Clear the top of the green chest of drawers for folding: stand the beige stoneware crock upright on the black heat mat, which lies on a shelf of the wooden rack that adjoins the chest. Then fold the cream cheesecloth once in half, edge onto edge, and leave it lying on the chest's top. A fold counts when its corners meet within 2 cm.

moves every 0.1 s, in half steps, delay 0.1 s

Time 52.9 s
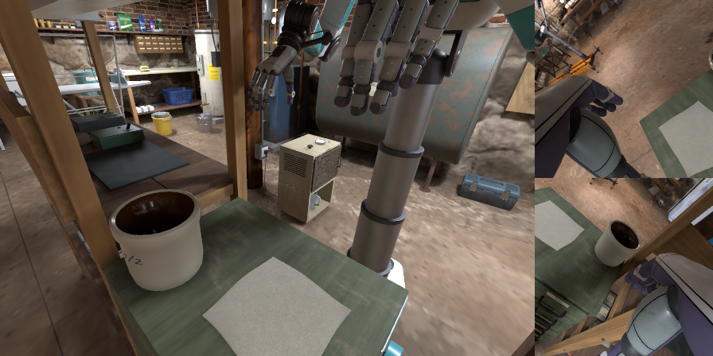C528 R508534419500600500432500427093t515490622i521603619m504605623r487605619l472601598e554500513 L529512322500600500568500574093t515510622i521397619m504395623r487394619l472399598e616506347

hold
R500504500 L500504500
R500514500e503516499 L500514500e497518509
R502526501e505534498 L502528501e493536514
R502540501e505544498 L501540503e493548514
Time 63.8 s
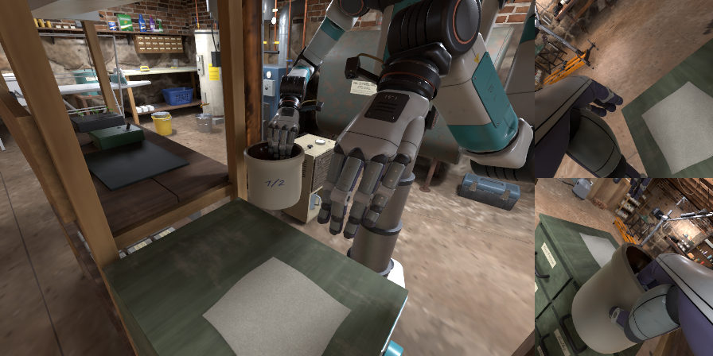C528 R517569414491596473482472406002t520544620i519565622m505557622r488558619l472564608e544514527 L529545322500600501568500574093t515510622i521397619m504395623r487394619l472399598e612543356

R525490573t494535476l501498500e526418539
R507492545497500503500e559474519
R499492533e607520504
R504488531e623532493
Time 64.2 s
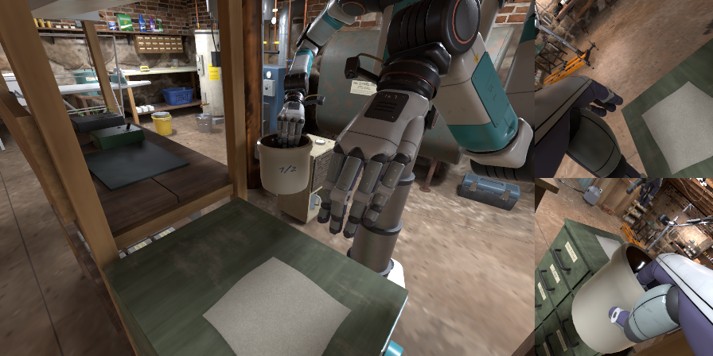C528 R523568429492596473486472405002t520544621i520565622m505556622r488557618l473564608e550497537 L529545322500600500568500574093t515510622i521397619m504395623r487394619l472399598e612543356

R509486529494498504500e598518493
R508486526494498504500e574506490
R504488531e573506486
R497482556495502502500e606512472
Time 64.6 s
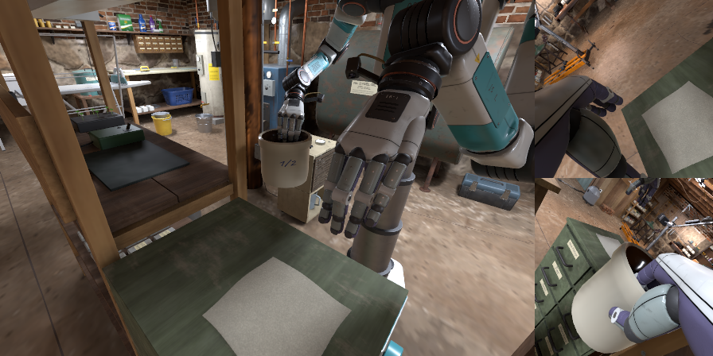C528 R523567436492596473486472405002t520544621i520565622m505556622r488557619l473564608e572503536 L529545322500600500568500574093t515510622i521397619m504395623r487394619l472399598e612543356

R493476587495506502500e623512459
R480470599495510502500e602512458
R465468598497512503500e564522457
R445466589497514503500e523518476
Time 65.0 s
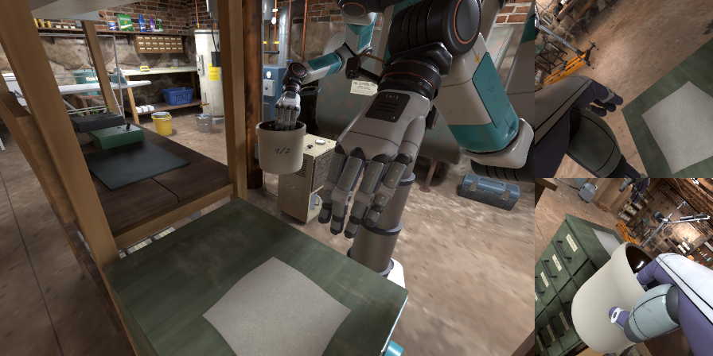C528 R521564453491596473482471406002t520544621i520564622m505556622r488558619l473564608e593505529 L529545322500600500568500574093t515510622i521397619m504395623r487394619l472399598e612543356

R432466578496516501500e491522490
R418470562496516501500e469548485
R407474547497516503500t494536475i500478493r500497499l502497500e454576469
R398478530497516503500e434574470
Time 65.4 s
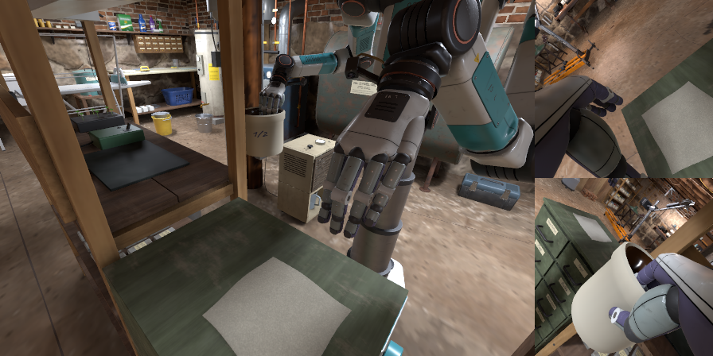C528 R506558470488596474472472408002t520544621i520565622m505556622r488558619l473564608e593511526 L529545322500600500568500574093t515510622i521397619m504395623r487394619l472399598e612543356

R393482515497516503500
R391486502497514503500
R393488491496512505500
R392490483496512505500
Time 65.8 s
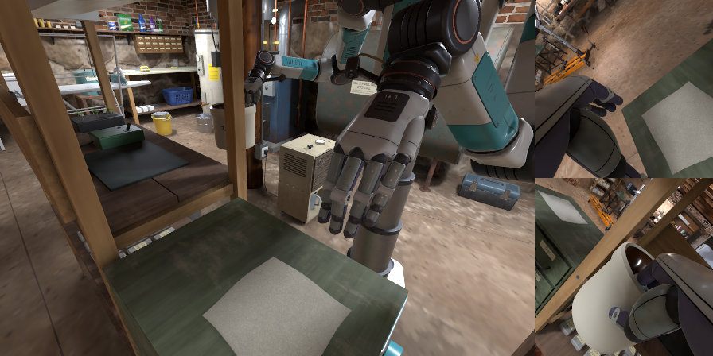C528 R483556474486596476462472412002t520544621i519565622m505556622r488558619l474563608e575522523 L529545322500600500568500574093t515510622i521397619m504395623r487394619l472399598e612543356

R392490476496510505500
R394490471498510506500
R394492469498510506500i501477492m500492496l500499500
R395492467496510505500
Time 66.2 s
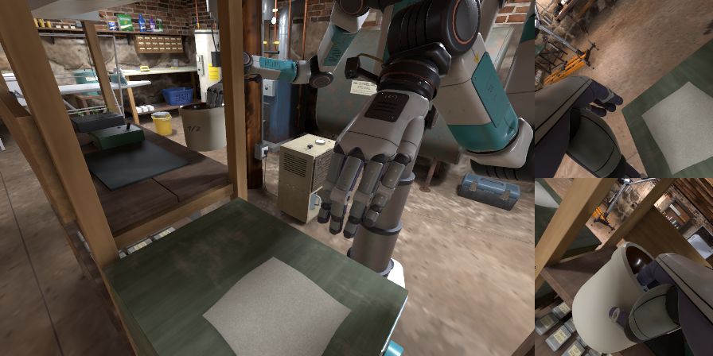C528 R460556469484596477456472415002t519544621i519565622m505556622r488558619l474563608e554524522 L529545322500600500568500574093t515510622i521397619m504395623r487394619l472399598e612543356

R396490463496510505500
R396490463498510506500t494536474i500479493r500496499l500497500
R396488463497512508500
R396486463497512508500
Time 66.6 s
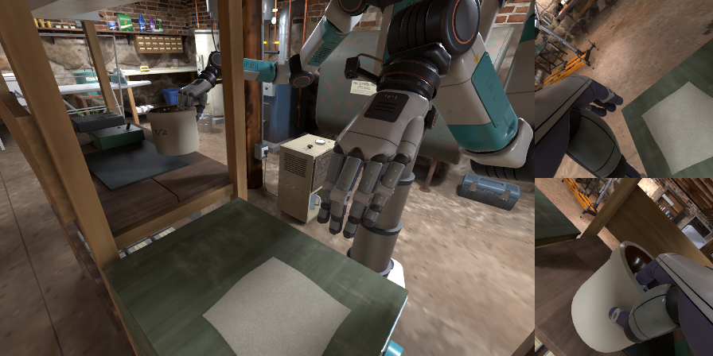C528 R438557461483596478450472418002t520543621i521564622m505556622r488558619l474564608e533523516 L529545322500600500568500574093t515510622i521397619m504395623r487394619l472399598e612543356

R401484463497512508500
R413490469497512508500
R430498475497510508500
R457508485
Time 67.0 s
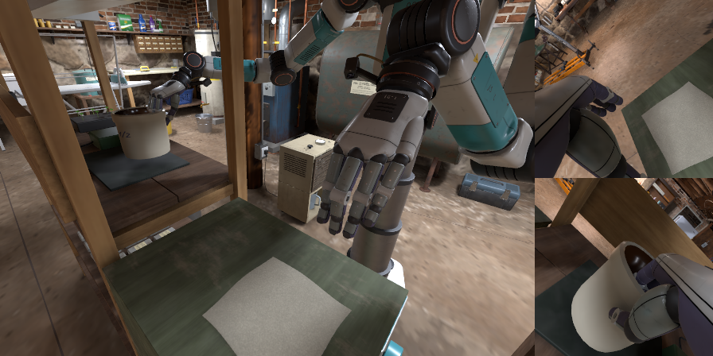C528 R417558454481596480443472422002t519543621i522564622m505556622r488558619l474564608e516520506 L528545322500600500568500574093t515510622i521397619m504395623r487394619l472399598e612543356

R479512493496504505500
R494508498
hold
R500486500497500508500
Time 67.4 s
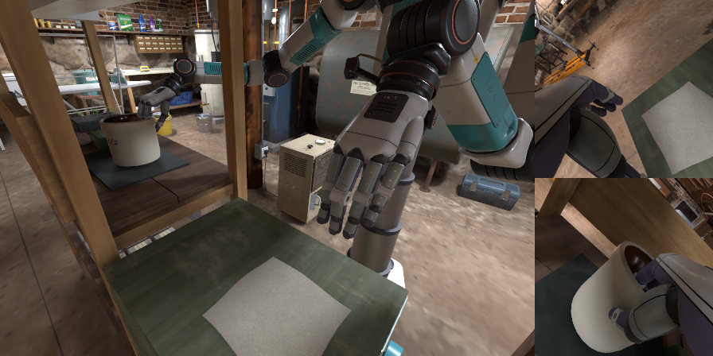C528 R411562452481596480441473424002t520543621i522564622m505556622r488558619l474564608e511521500 L529545322500600500568500574093t515510622i521397619m504395623r487394619l472399598e612543356

Ri499480493l499497500
R502490501497500508500
R502494501495500507500
R502498501495500507500
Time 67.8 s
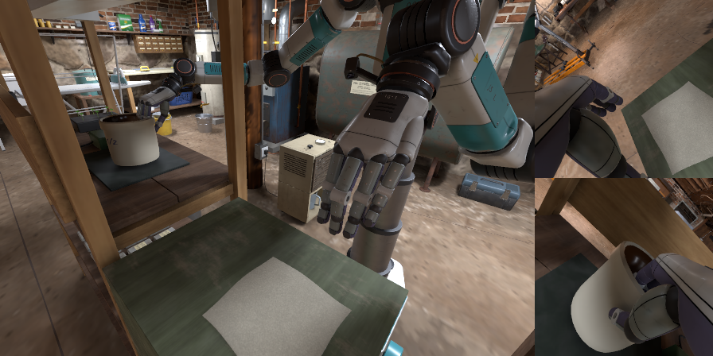C528 R410562452479596480441472424002t519543621i522564622m505556622r488558619l473564608e511521500 L529545322500600500568500574093t515510622i521397619m504395623r487394619l472399598e612543356

R503500499499500504500
R503500499501500503500
R503500499504500501500
R502500501504500499500
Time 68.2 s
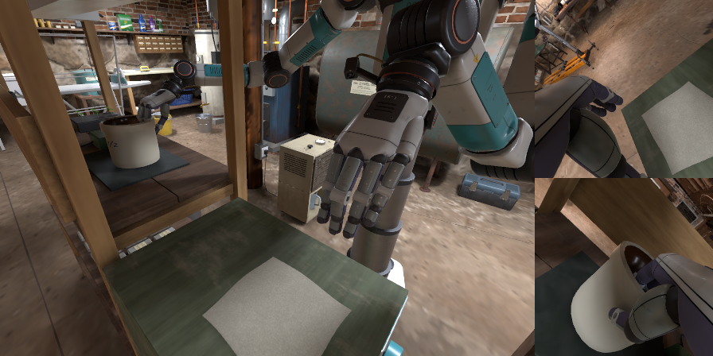C528 R410564451480596481441473424002t519543621i522564622m505556622r488558619l473564608e511521499 L529545322500600500568500574093t515510622i521397619m504395623r487394619l472399598e612543356

R502506501
R502510501
R501492503497500503500
hold
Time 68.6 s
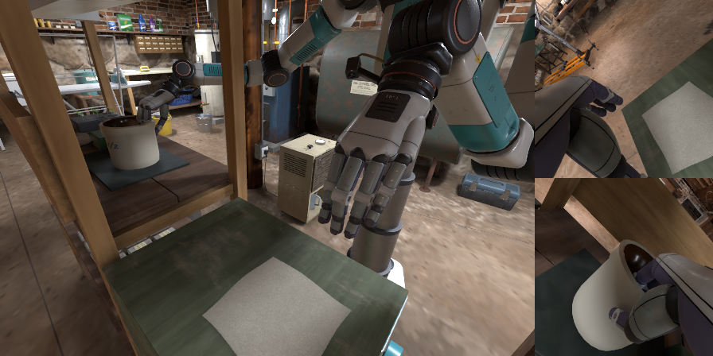C528 R410564451480597484441475423002t519543621i522564622m505556622r488558619l474565608e510521499 L529545322500600501568500574093t515510622i521397619m504395623r487394619l472399598e612543356

hold
hold
hold
hold
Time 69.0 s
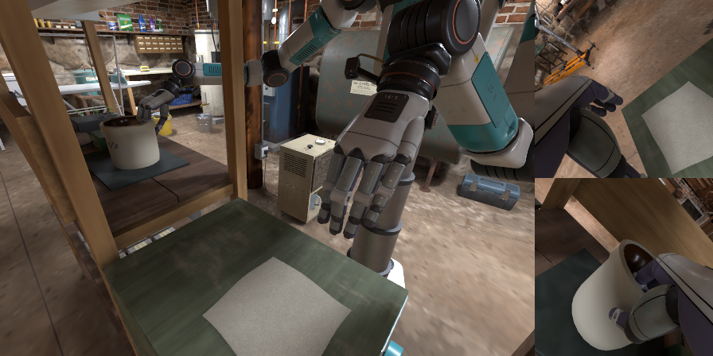C528 R410564451481597484441475423002t519543621i522564622m505556622r488558619l473565608e510520499 L529545322500600500568500574093t515510622i521397619m504395623r487394619l472399598e612543356

R502496501499502497500
R502498501498500493500
R499500502498498493500m500493496r501495498l498496500
R501504503498500495500
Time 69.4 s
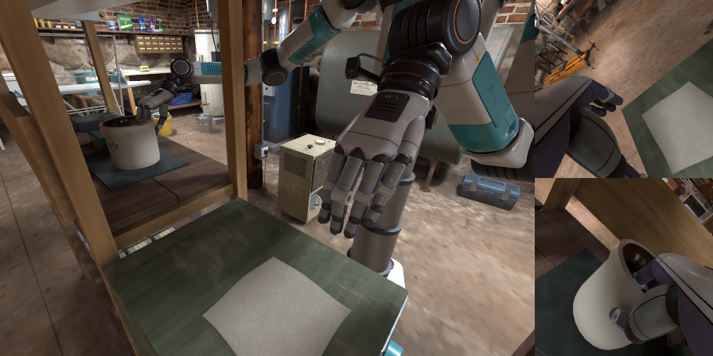C528 R410564451484597484441478423002t519543621i523564622m505557622r488558619l473565608e509519499 L529545322500600500568500574093t515510622i521397619m504395623r487394619l472399598e612543356

R501504503497500497500
Rr501493498
hold
hold
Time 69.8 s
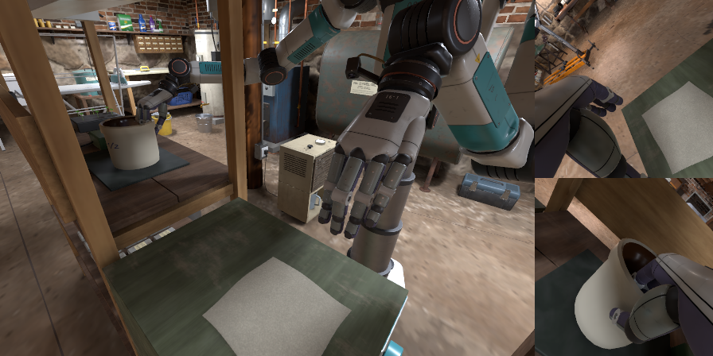C528 R410564451487598484441479422002t518543621i523564622m504557622r489558619l473564608e507519498 L529545322500600501568500574093t515510622i521397619m504395623r487394619l472399598e612543356

R501510504499502496500t498529483i499486496m500494498r500496498l498499500 Lt500498500i500501501m500502500r500502500l500501501
R501510503t497510495i500495499m500498499r500499499l500499500 Lt500495500i500504501m500505500r500505500l500503502
R501510503t500499500i500501500m500501500r500500499l500499500 Lt500492500i500507502m500508500r500508500l500506503
Rr500501500l499500500 Lt500490500i500509503m500510500r500510500l500507504
